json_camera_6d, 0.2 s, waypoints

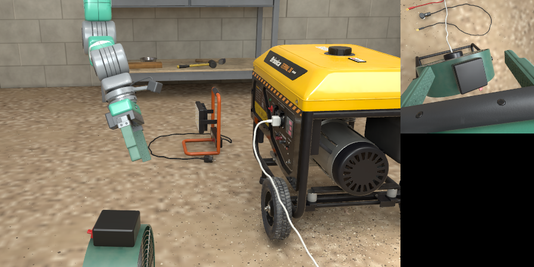R -132 49 986, 32 94 -9, -6 -7 -100, 110. Base. Camera 912, 0 -95 -32
{"arm": {"position": [-0.132, 0.049, 0.986], "rotation": [0.944, -0.328, -0.031, -0.059, -0.075, -0.995], "gripper": 0.110}, "base": [0.000, 0.000, 0.000]}

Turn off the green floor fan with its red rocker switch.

{"arm": {"position": [-0.202, 0.066, 0.983], "rotation": [0.974, -0.225, -0.014, -0.039, -0.108, -0.993], "gripper": 0.110}, "base": [0.000, 0.000, 0.000]}
